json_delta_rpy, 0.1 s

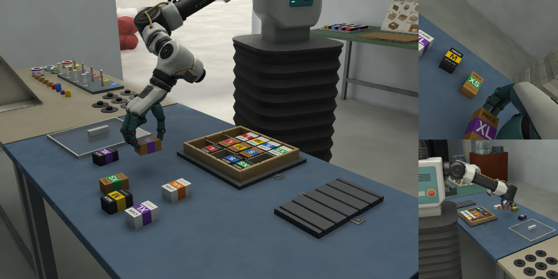R 348 -587 92, 0 -1 -100, 28 -96 1, 55, tips 15 9 124, 24 79 125, 6 79 125, -10 41 57, -22 41 52. Base. Camera 1361 -738 499, -88 28 -38, 31 95 -2

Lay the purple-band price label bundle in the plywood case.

{"arm": {"position": {"x": -3.8, "y": 22.4, "z": 0.1}, "grip": 0.42}}
